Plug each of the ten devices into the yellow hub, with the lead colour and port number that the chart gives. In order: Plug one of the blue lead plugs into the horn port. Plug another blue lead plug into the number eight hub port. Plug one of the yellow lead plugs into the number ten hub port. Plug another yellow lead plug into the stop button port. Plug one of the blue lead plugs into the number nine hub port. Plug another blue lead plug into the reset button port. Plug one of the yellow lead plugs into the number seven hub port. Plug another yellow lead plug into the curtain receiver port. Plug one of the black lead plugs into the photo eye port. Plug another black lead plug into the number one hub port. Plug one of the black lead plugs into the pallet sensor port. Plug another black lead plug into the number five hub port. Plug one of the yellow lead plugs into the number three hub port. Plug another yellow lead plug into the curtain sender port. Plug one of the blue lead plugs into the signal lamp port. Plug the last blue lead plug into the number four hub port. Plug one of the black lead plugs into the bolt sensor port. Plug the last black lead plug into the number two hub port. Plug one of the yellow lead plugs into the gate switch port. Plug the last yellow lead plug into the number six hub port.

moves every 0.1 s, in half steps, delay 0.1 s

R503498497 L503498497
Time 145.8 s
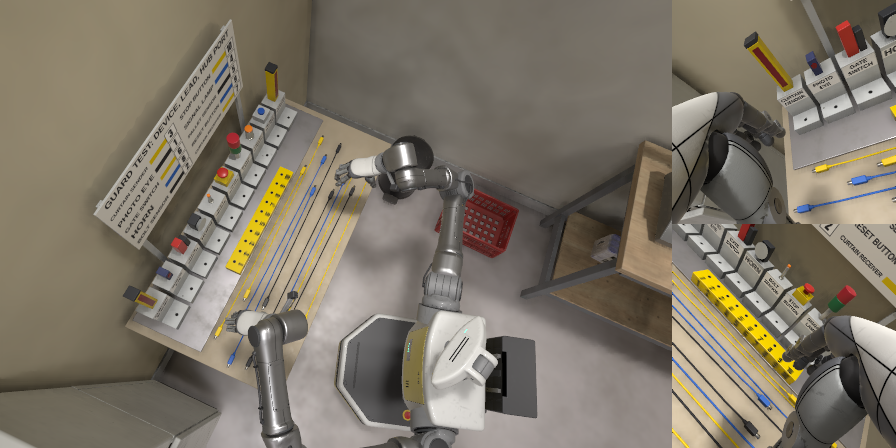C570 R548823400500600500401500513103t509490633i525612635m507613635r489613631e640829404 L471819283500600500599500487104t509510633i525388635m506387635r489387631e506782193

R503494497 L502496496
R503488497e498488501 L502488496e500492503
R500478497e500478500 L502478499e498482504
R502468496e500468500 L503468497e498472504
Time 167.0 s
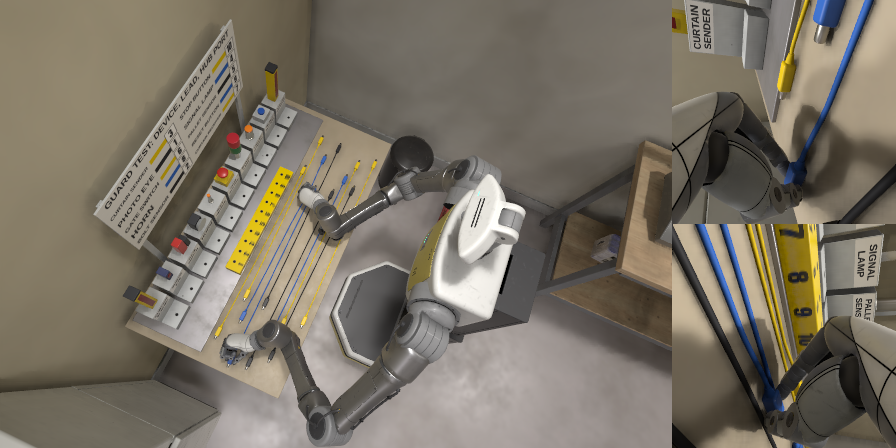C570 R514892422524570567408496538005t516533634i517563636m506547580r489543571e605848414 L446892259469571436592504461001t516464634i517439635m507453577r490457569e528819214

Rt502521493i503479491m500500497r500500497 Lt503468486i506531484m500500497r500500497
Rt504533487i506468484 Lt503468486m500500497r500500497
Rt505536485i507467483m500500496r500500497 Lt503468486m500500497r500499497
Rt505536485m500500497r500500497 Lt503468486m500500497r500499497
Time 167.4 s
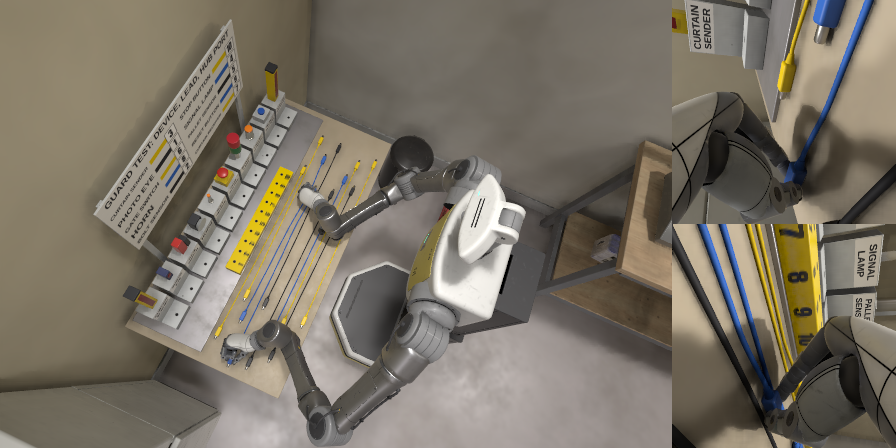C570 R514892422524570567408496538003t516534634i517559635m506547578r489544569e605848414 L446892259469571436592504461001t516463634i518439635m507453574r490457565e528819214

R501500502t505536485m500500497r500500497 Lt503468486m500500497r500499497
R499486503497502503500t505536484m500500497r500500497 L499476507503498501500t503468486m500500497
R494466501494504507500t505536484i507467482m500500497r500501497e493496509 L492442517506496499500t503468486m500500497r499499498
R488444503485506515500t505536484m500500497r500501497e495494513 L480410530519494498500t504468486m500499498r499498499e476464489
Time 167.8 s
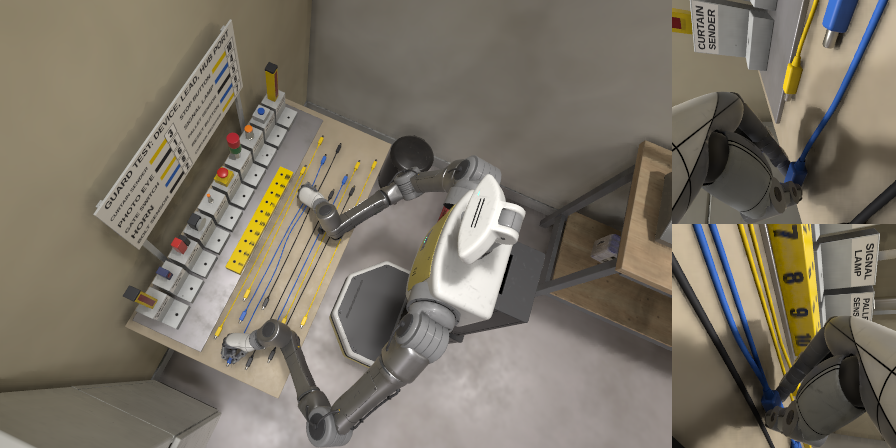C570 R514890422524572565408495539002t516535635i517560636m507548574r489544565e605848414 L446889259470572437592505462001t516463634i518439635m507452570r490455561e528819213

R483432505473510524500t504536484m500500497r500501497e502496510 L468394542536490498500t504468486e471458488
R478428509467514529500t504536484m500500497r500501497e500498504 L455392552545486498500t504468486m500499499e468466501
R472430512465516530500t504536484m500500497e496498502 L448398561547484497500t504468486e465478515
R467434514465516530500t504536484m500500497r500501498 L451410573547484497500t504468486e463492531
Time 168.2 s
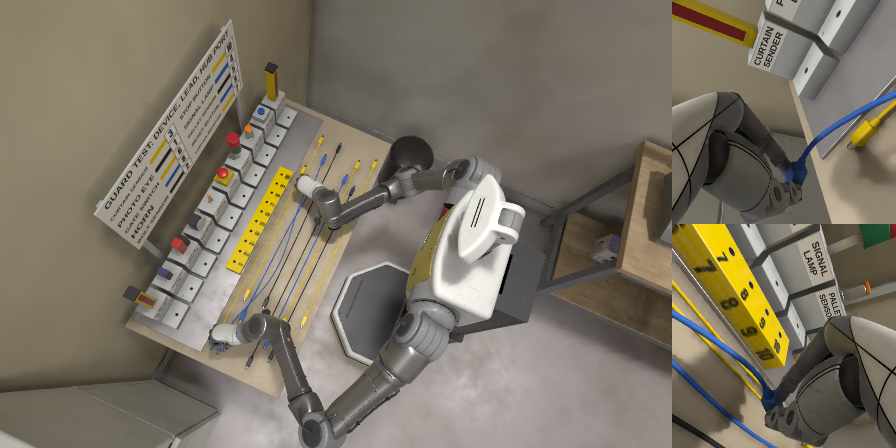C570 R509877422514587548413487548002t516535635i517560636m507548570r489545561e605847417 L438868270476587456595512472002t516463634i518439635m507451568r489453560e523811211

R464436518466514532500t504536484m500501498r500501499 L462426590547486497500t504468486e464506544
R464438518466514532500t504536484 L477442603545486498500t504468486e469520555
R464440518466516532500t504536484r500501500 L489454611545486498500t504468486e475530563
R462440512466516532500t504536484 L499464616548486499500t504468486e483540568
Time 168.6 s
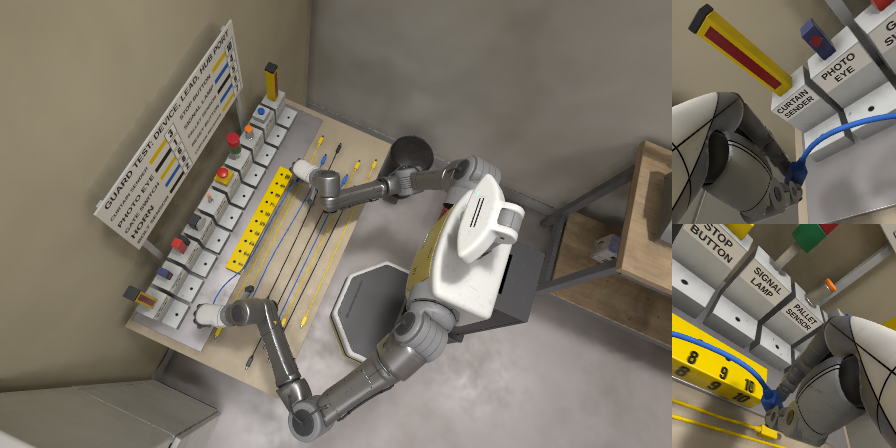C570 R498862425494598519425483564002t516535635i517560636m507549568r489546560e602847416 L430853295482598490598517490002t516463634i518439635m507451568r489453560e514813223

R460442504468516531500t504536484 L506474617548486499500t504468486e489546572
R463446490468516533500t504536484 L511484617547486497500t504468486e496550578
R467454475467514534500t504536484 L513488618547486497500t504468486e502552582
R469474463466514532500t504536484e493508468 L515492617547486497500t504468486e510552585
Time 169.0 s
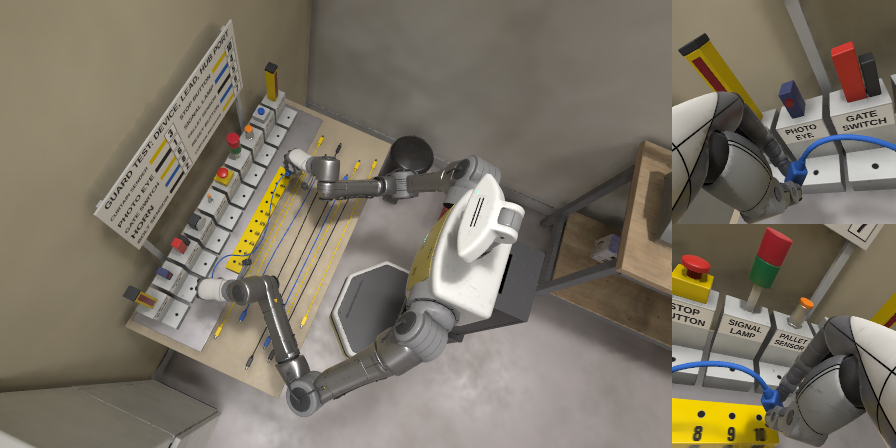C570 R489851422471596496437484576002t516535635i517560636m507549568r489547560e598848410 L432850321484596523599515506002t516463634i518439635m507451568r489453560e514824239

R467498458466516532500t504536484e503506486 L516496619548486499500t504468486e516552589
R468526470466516532500t504536484e518506501 L512504621546484500500t504468486e522550593
R469550494466514532500t504536484e530510500 L508512621546484500500t504468486e526546597
R473566509468514531500t504536484e535508500 L496534608545486498500t504468486
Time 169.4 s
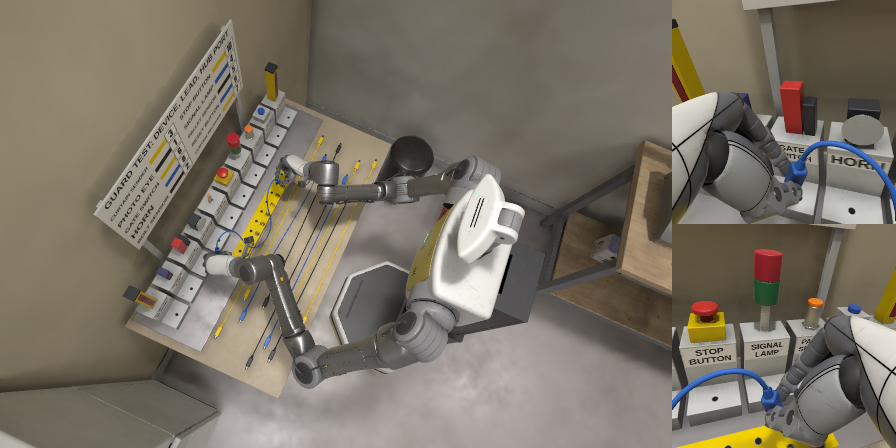C570 R480855415449583478449492586002t516535635i517560636m507549568r489547560e601849408 L434850348482583552597508522002t516463634i518439635m507451568r489453560e518834258

R479570513471512528500t504536484e531512491 L480562585540488498500t504468486
R487566510478508520500t504536484e522512480 L473582553529492501500t504468486
R493558505t504536484e511506489 L475586524t504468486
R498546501t504536484e505498507 L484574504t504468486
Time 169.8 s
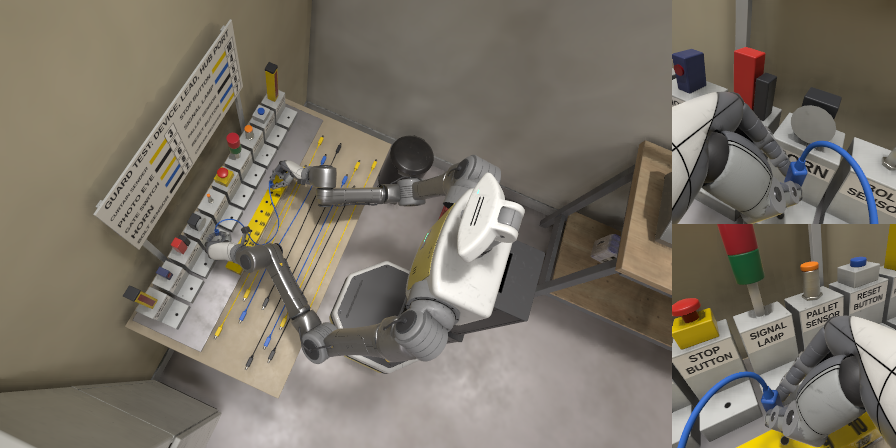C570 R476867417437571469455499589002t516535635i517560636m507549568r489547560e606851406 L429863362480571567596501528002t516463634i518439635m507451568r489453560e523839270

R500534500t504536484e502496514 L495558498t504468486
R502520499t504536484e498496510 L500536496t504468486
Rt504536484e498498505 Lt504468486
Rt504536484 Lt504468486
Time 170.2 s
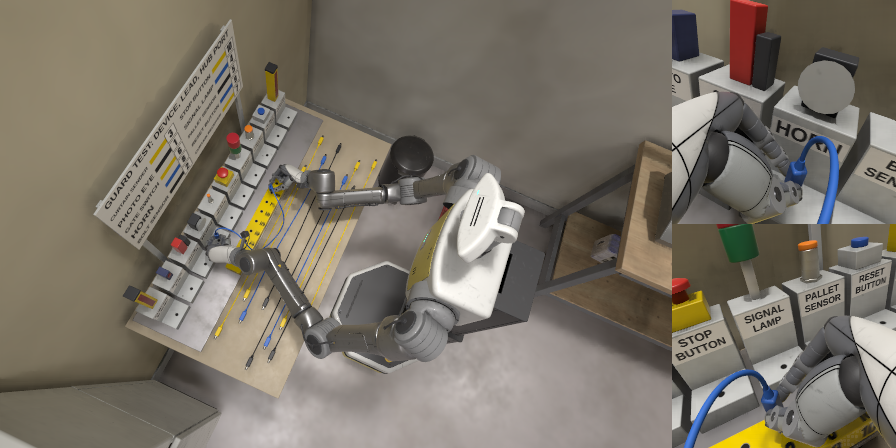C570 R475874417436571469455498589002t516535635i517560636m507549568r489547560e607851408 L428874363479571567596502528002t516463634i518439635m507451568r489453560e526841274

Rt504536484 Lt504468486
Rt504536484 Lt504468486
Rt504536484 Lt504468486
Rt504536484 Lt504468486
R500496500t504536484 L501498497t504468486
Rt504536484 Lt504468486
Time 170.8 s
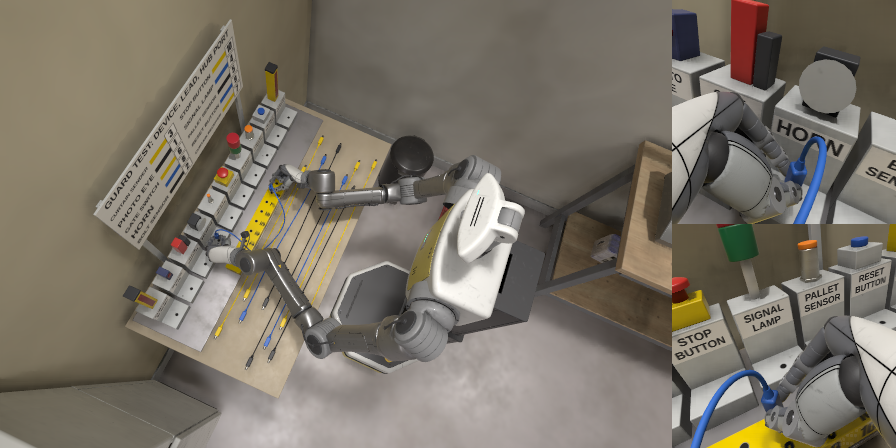C570 R475874417436571469455498589002t516535635i517559636m507549568r489547560e607851408 L428874363479571567596502528002t516463634i518439635m507451568r489453560e526841274

Rt504536484 Lt504468486
Rt504536484 Lt504468486
Rt504536484 Lt504468486
R504500498t504536484 L502500499t504468486
R505504496t504536484 L504504498t504468486
R505508496t504536484 L505508496t504468486
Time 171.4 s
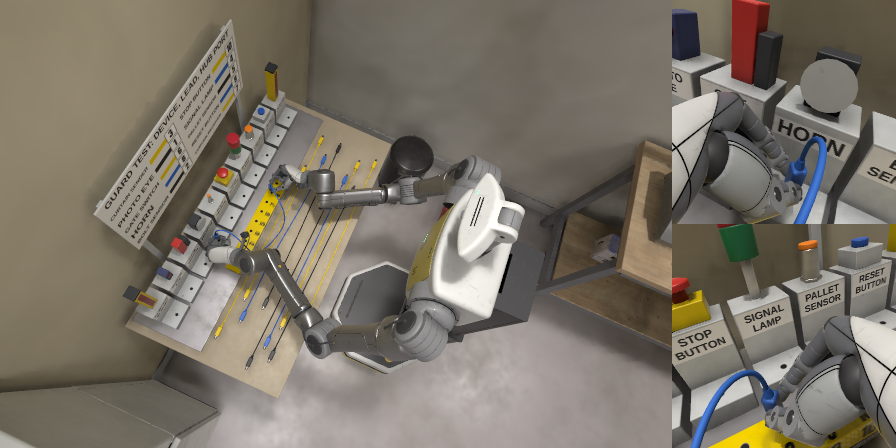C570 R475874417436571469455498589002t516535635i517560636m507549568r489547560e607851408 L427874362479571567596502528002t516463634i518439635m507451568r489453560e526841274

R505512496t504536484 L505514496t504468486
R504516498t504536484 L504518498t504468486
R502516499t505536484 L503518501t504468486
R502514499t505536484 L500516500t504468486
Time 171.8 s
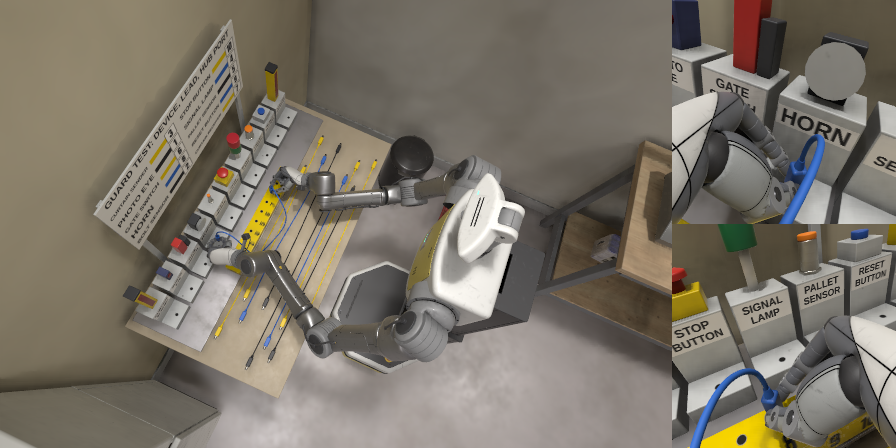C570 R476878417436571469455498589002t516535635i517560636m507549568r489547560e607851406 L428879362479571567596502528002t516463634i518439635m507451568r489453560e527842275

R502508499t504536484 L502508499t504468486
Rt504536484 L502504499t504468486
Rt504536484 Lt504468486
Rt505536484 Lt504468486
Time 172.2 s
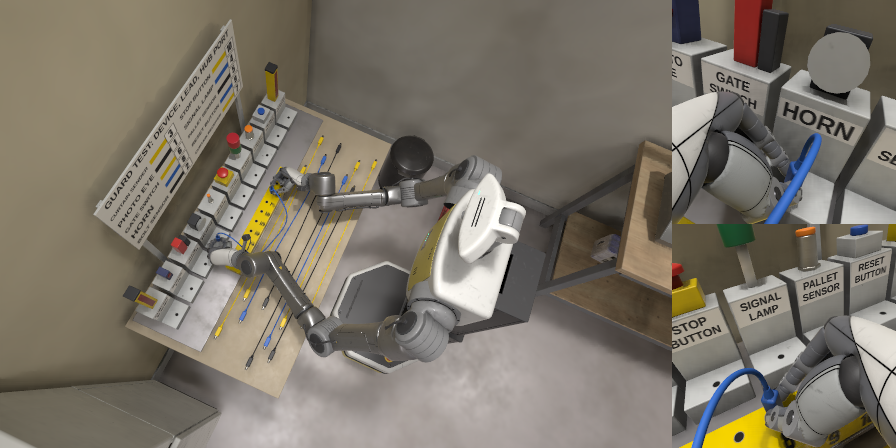C570 R476878417436570469455498589002t516535635i517560636m507549568r489547560e607851406 L428879362479571567596502528002t516463634i518439635m507451568r489453560e528842275

R501504497t505536484 Lt504468486
R501508497t505536484 L502508499t504468486
R502514499t505536484 L502514499t504468486
R502520499t504536484 L502520499t504468486
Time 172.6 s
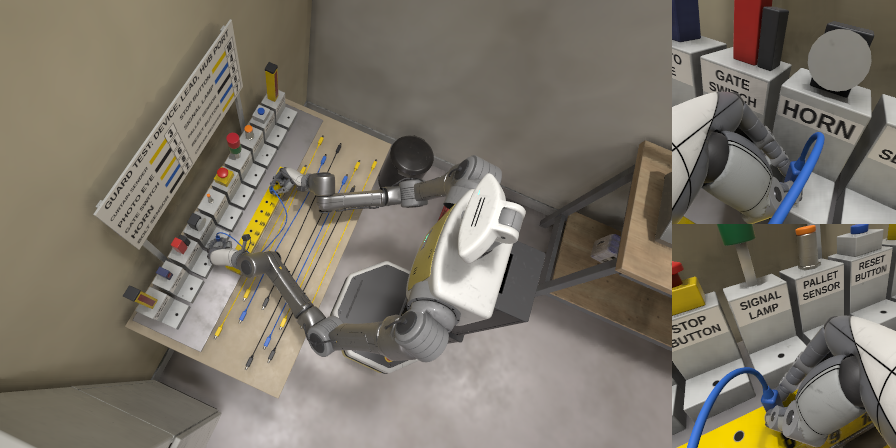C570 R476879417436570469455498589002t516535634i518560636m507549568r489547560e607852405 L428880362478571567596502528002t516463634i518439635m507451568r489453560e528842275

R501526497t504535484 L501524502t504469486
R499524498t504535484 L500524500t504469486
R499520498t504535485 Lt504469486
Rt504534485 Lt504470486
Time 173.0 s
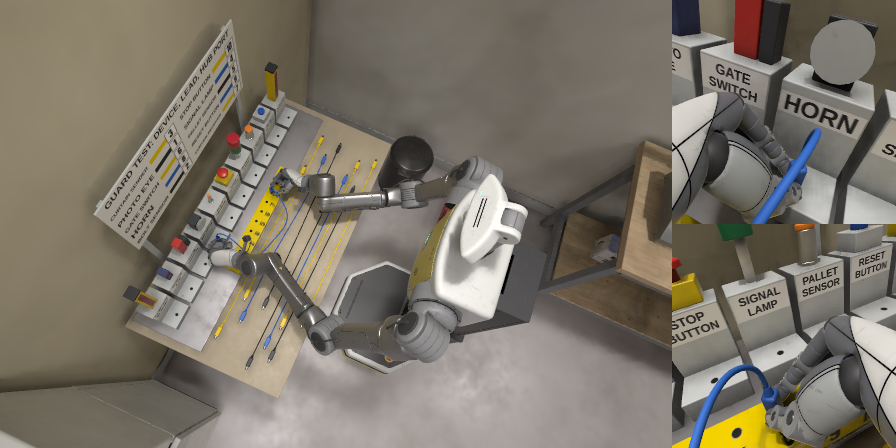C570 R476880417435570469455498589002t516536634i518560636m507549568r489547560e607852404 L428882362478571568596503528001t516462633i518438635m507451568r489453560e528842277

Rt504534485 Lt504470487
Rt504534485 Lt504470487i506532483
R501508497t504534485 L502506499t504470487
R501496497t504534485 L502494499t504470487
R501492497t504534485e499498509 L502492499t504470487
R501492497t504535485 L502492499t504469487
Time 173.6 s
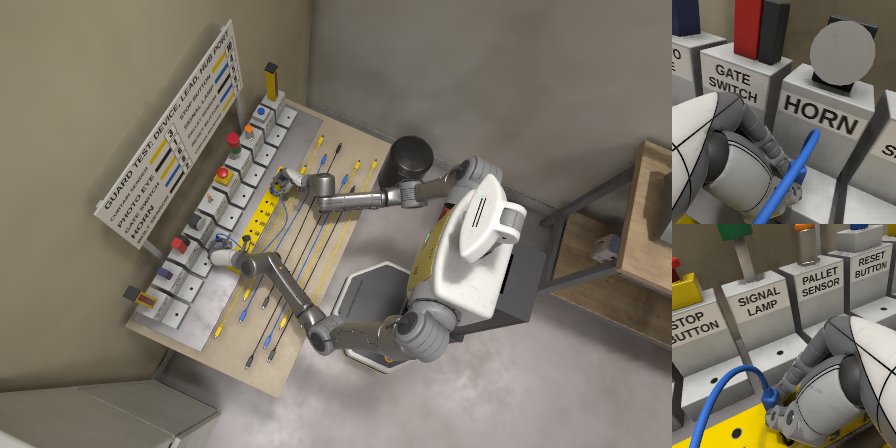C570 R476880417436570469455498589002t516536634i518560636m507549568r489547560e607852405 L428881362479571567596502528002t516463633i517438635m507451568r489453560e528842276

Rt504535485 Lt504469486
Rt504535485 Lt504469486
Rt503531487i506469484 Lt504472489i506529486
R504496498t501515496i502485495 L504494498t501487496i502514495
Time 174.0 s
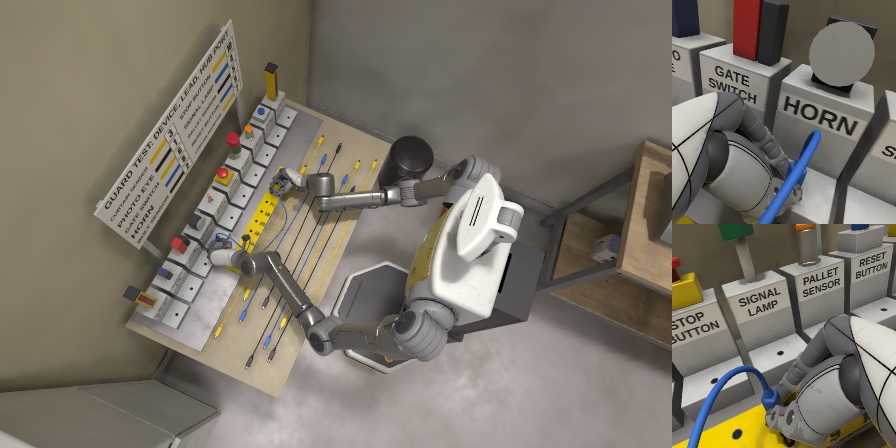C570 R476880417436571469455498589002t516535634i517560636m507549568r489547560e608852406 L428881362479571567596502528002t516463634i517439635m507451568r489453560e528842276

R504498498t500499500i499500500 L504496498t500501500i500499500
Ri500501500 L502498499
hold
R502500499t500500499i500500499 Lt500500499i500500499
Rt500498500i500500499 Lt500501500i500499500
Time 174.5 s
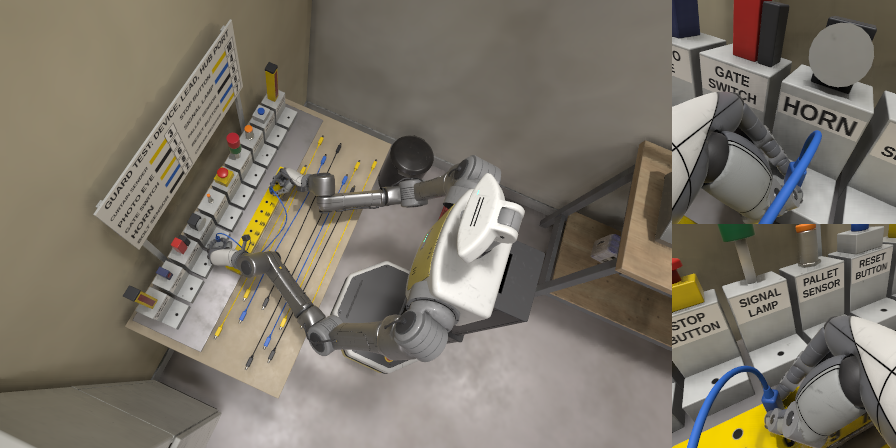C570 R476880417436571469455498589006t516534635i517563636m507549568r489547560e608852406 L428881362479571567596502528005t516465634i517436636m507451568r489453560e528842276

Rt499495500i499505499m500499502r500499502 Lt499505500i499494500m500500502r500501502
Rt499493500i499510499m500501504r500498505 L504498498t499506500i499492500r500502505
Rt499497500m500500505r500499506 Lt499504501i499494500m500502507r501503507
R504494500t501505500i500497500m500499510r500498509 L504492494t500501500i500498500m500502509r501502507
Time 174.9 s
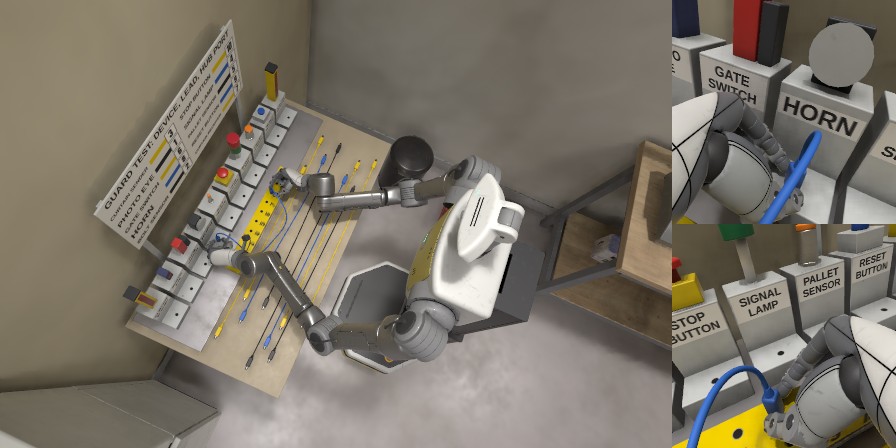C570 R476880417436571469455498589012t515529634i517567635m507548570r489546562e608852406 L428881362479571567596502528012t515469634i517431635m507451569r489455562e528842276

R513476505t501508500i500497501 L507462482t500499500r500501506e490494472
R521456508502500499500 L512432467497500499500m500499504e483490451
R526442511511498495500t501506500i500497500 L514412461485504500500m500500502r500500502e469478443
R528438510521494493500t501505500i501494500 L516406461470510502500m500500502e453464446
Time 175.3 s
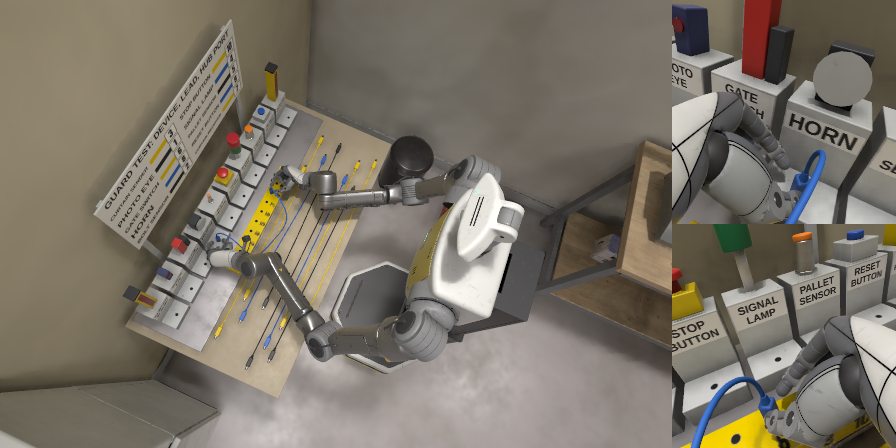C570 R478875418436571470455498589007t516535634i516568636m507547580r489544571e609851408 L429874358478572566596502529013t515470634i517429636m507453578r489457570e527842270

R524438509528492490500t501504500i501494500 L512410458460514502500
R521440508531490487500t501505500i501494500 L512422451452516501500
R520440507533490486500t501504500i501494500 L509444435451516501500m499500501
R521442508534490488500t501504500i501494500e487478547 L507464421451516501500
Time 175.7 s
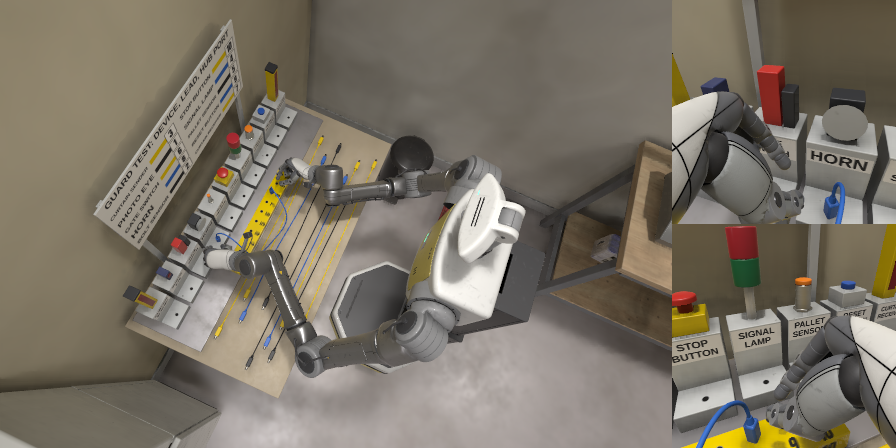C570 R484861421444581483449483584000t517541635i518561636m507547580r489544571e610848417 L432854347482588543598512517012t515470634i517429635m507453579r489457571e515831256

R527448512534490488500t501504500i501495499e493476549 L508478412451516501500
R535456520534490488500t501509497i501490496m500500499r500500499e501476548 L507488410451516501500
R540476528534490488500t502521492i503479491m500500497r500500497e514478544 L505496411451516501500
R543496534533490486500t501512496i502488496m500500496e524480542 L505502411451516501500
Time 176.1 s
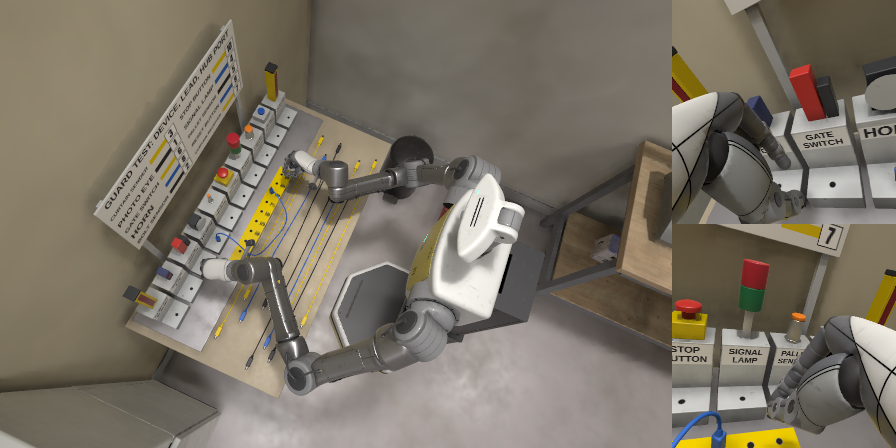C570 R489852424452588499442469576000t517544635i518556636m507547580r489544571e610844425 L433851329482597516598517503012t515470634i517429635m506453580r489457571e511824246

R541516535533492486500t501503499i501496499r500500497e528482536 L508506412451514501500
R537528530534492488500m500500497r500500497 L506510413451514501500
R529540522534490488500m500500497r500500497 L506518413452514501500e495464457
R524550516532490489500t501503499i500496499m500500497r500501498 L506526417453514503500
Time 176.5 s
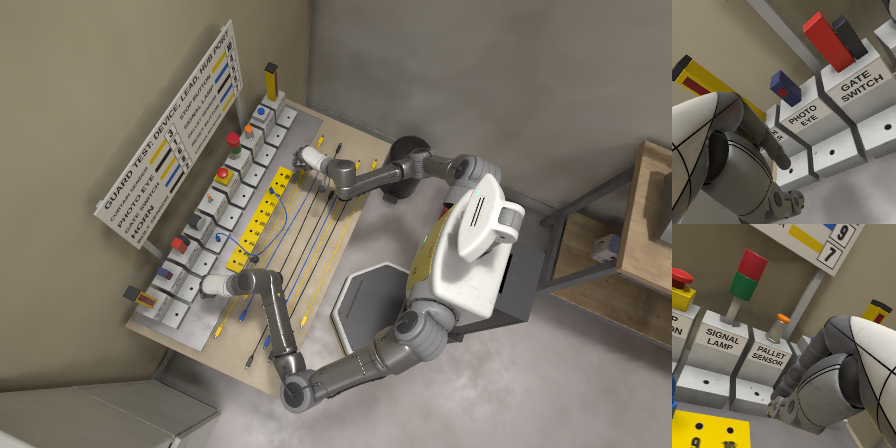C570 R498855432460590518434458562000t517544634i519556636m507547576r489544567e617841433 L433853309480596482597517485012t515470634i517429636m506453580r489457571e509816235

R517556510531490487500 L506538421453514503500
R514558507533490486500t501503498 L506552428451514501500
R508560503534490488500e496500502 L507568440451516503500
R505560502530492489500m500500501e493500499 L505576456458514503500
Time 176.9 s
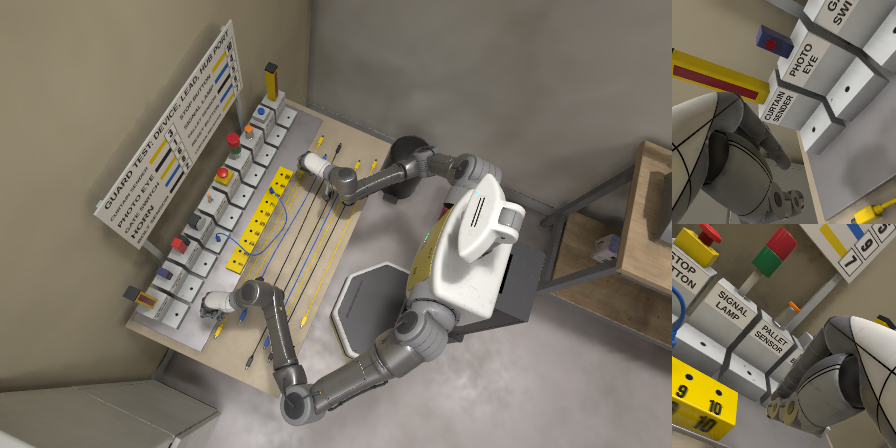C570 R502866435467587538425452546000t517543634i518556636m507547573r489545565e621840434 L434861290475584452595511470012t515470634i517429636m506453580r489457571e510812228

R503552501519494494500e493504494 L504574474472508501500
R504540500507498497500e496504491 L503560488487504501500
R504522498 L505532496496502500500
R502506499500500500500 L504508498
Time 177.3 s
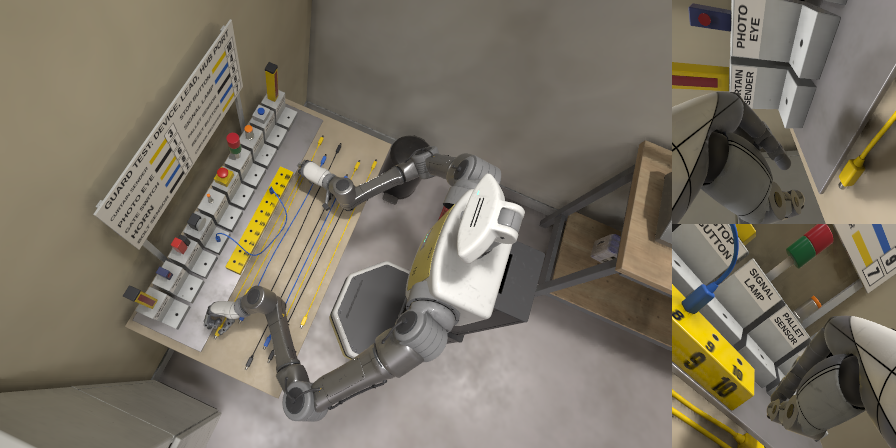C570 R503878436470582550421450535000t517542634i518555636m507547574r489545565e620841433 L434876283470571437592505461012t515470634i517429635m506453580r489457571e512816230

hold
R503498501i501498499
hold
Ri500498499
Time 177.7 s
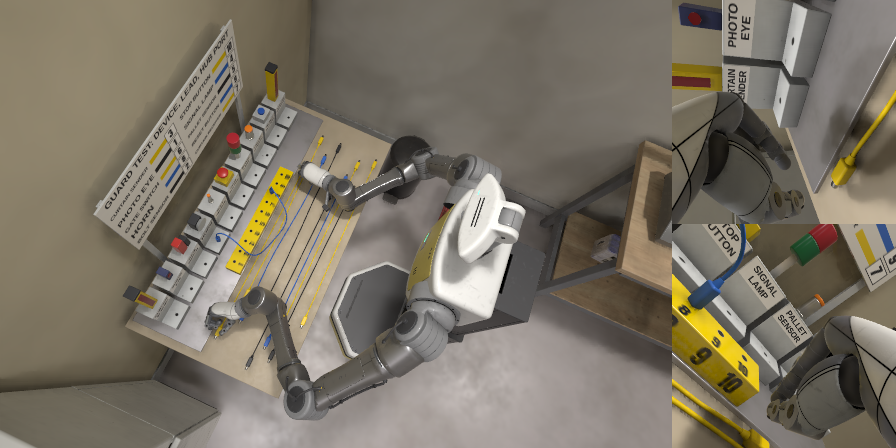C570 R503879435470581550421450535000t517542634i519555636m507547574r489545565e620841432 L434877283470571436592504461012t515470634i517429635m506453580r489457571e512816230

L503496501
hold
hold
hold
R501526506i501500500
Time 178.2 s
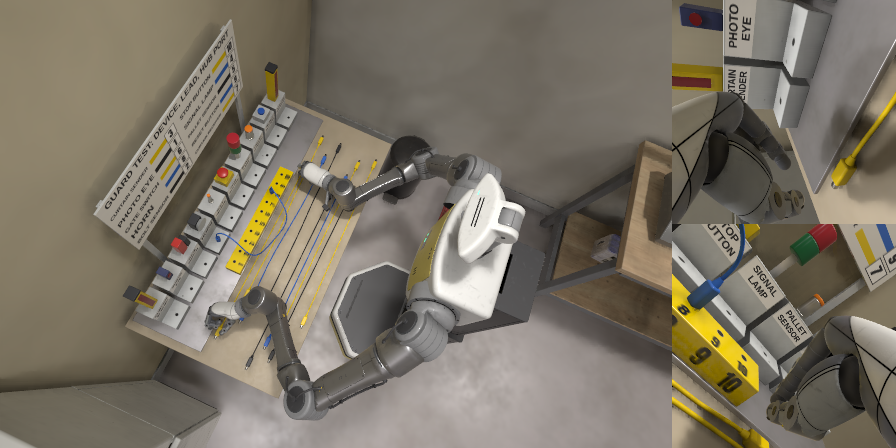C570 R503879436470582550421450535000t517541634i519553635m507547574r489545565e620841432 L434877283470571436592504461012t515470634i517429635m506453580r489457571e512816230

R498552512502500499500t501505499
R499552507i500501500
R500536504t501504499i500501500
R503522501r500500501
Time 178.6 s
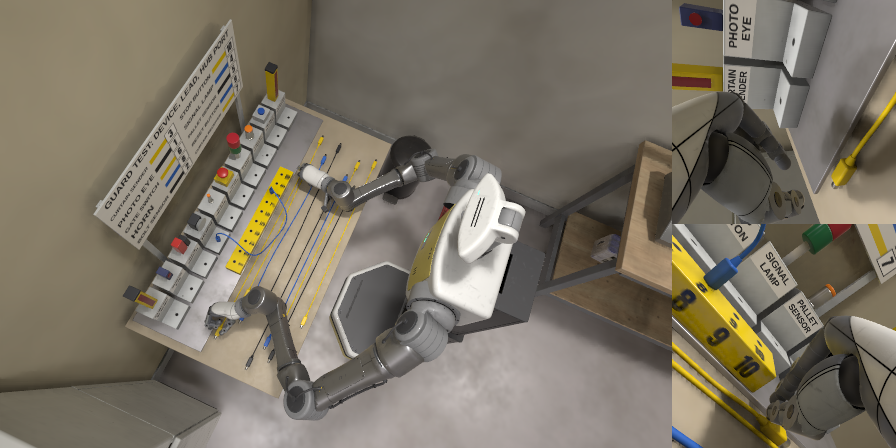C570 R502888437471581550420450534000t517541634i519553635m507547574r489545565e619843430 L434877283470571436592504461012t515470634i517429635m506453580r489457571e512816230

R503512503i500502500m500500501
R509504516t501504498e502492514
R516500532t501505498i500500499
R520500542t503517494i502487494
